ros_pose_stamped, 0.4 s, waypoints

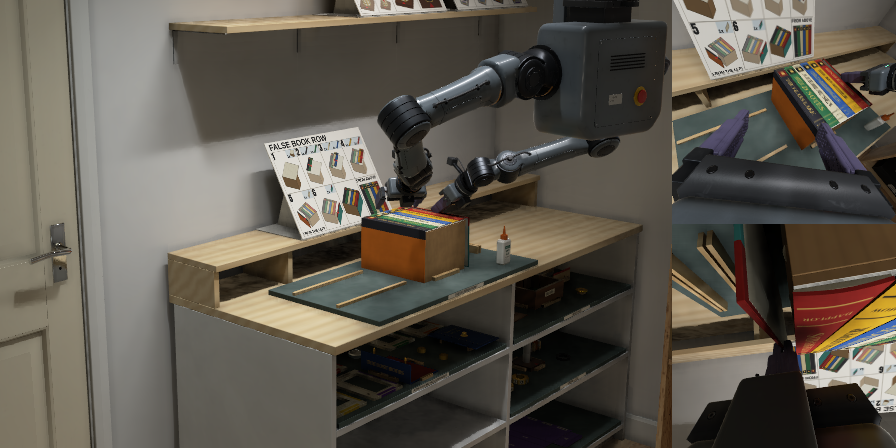R 585 -32 175, 75 10 -65, -17 98 -4, 2. L 436 264 265, 74 -37 -56, -44 -90 0, 94. Base. Camera -1673 2153 911, 76 -60 -24, -62 -78 0
right_pose: {position: {x: 0.5853, y: -0.0320, z: 0.1746}, orientation: {x: -0.085, y: 0.905, z: 0.017, w: 0.415}}
right_gripper: {position: 0.0018}
left_pose: {position: {x: 0.4365, y: 0.2636, z: 0.2655}, orientation: {x: 0.860, y: -0.201, z: 0.457, w: 0.108}}
left_gripper: {position: 0.0940}
base: {forward: 0.0000, left: 0.0000, turn_left: 0.000}

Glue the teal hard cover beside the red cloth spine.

right_pose: {position: {x: 0.5853, y: -0.0322, z: 0.1746}, orientation: {x: -0.085, y: 0.905, z: 0.017, w: 0.416}}
right_gripper: {position: 0.0128}
left_pose: {position: {x: 0.4364, y: 0.2636, z: 0.2654}, orientation: {x: 0.860, y: -0.201, z: 0.457, w: 0.108}}
